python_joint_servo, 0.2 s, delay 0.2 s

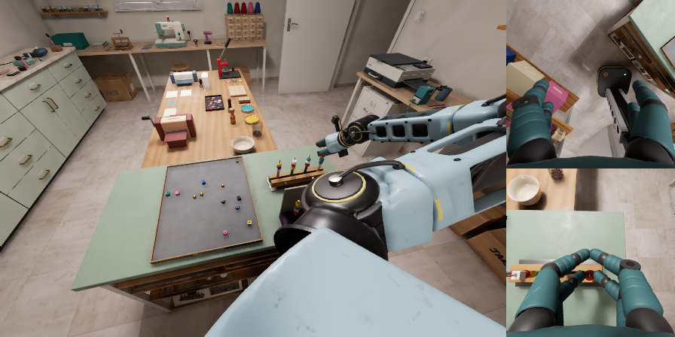R joints 60 140 -100 111 -86 20 -76, 194 -687 150, 45 -38 -81, -65 -76 0, 0, tips 19 -7 130, 19 6 130, -19 11 131, -19 -15 131. L joints 123 70 -96 109 -71 110 -49, 402 318 359, 0 0 -100, 0 -100 0, 112, tips 19 66 131, 19 -66 131, -19 -66 131, -19 66 131. Torso joints 738. Base. Head -54 46. Camera 98 -66 619, 40 -57 -72, -81 -58 0
right.servo_j([1.048, 2.437, -1.740, 1.935, -1.503, 0.346, -1.332])
right.gripper.move(0.000)
right.move_thumb(0.019, -0.007, 0.130)
right.move_index(0.019, 0.006, 0.130)
right.move_middle(-0.019, 0.011, 0.131)
right.move_ring(-0.019, -0.015, 0.131)
left.servo_j([2.143, 1.229, -1.674, 1.900, -1.237, 1.918, -0.852])
left.gripper.move(0.112)
left.move_thumb(0.019, 0.066, 0.131)
left.move_index(0.019, -0.066, 0.131)
left.move_middle(-0.019, -0.066, 0.131)
left.move_ring(-0.019, 0.066, 0.131)
torso.move(0.738)
base.move(0.000, 0.000, 0.000)
head.move(-0.950, 0.801)

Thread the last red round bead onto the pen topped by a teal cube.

right.servo_j([1.036, 2.413, -1.765, 1.927, -1.541, 0.310, -1.291])
right.move_thumb(0.019, -0.006, 0.130)
right.move_index(0.019, 0.003, 0.129)
right.move_middle(-0.019, 0.006, 0.129)
right.move_ring(-0.019, -0.010, 0.129)
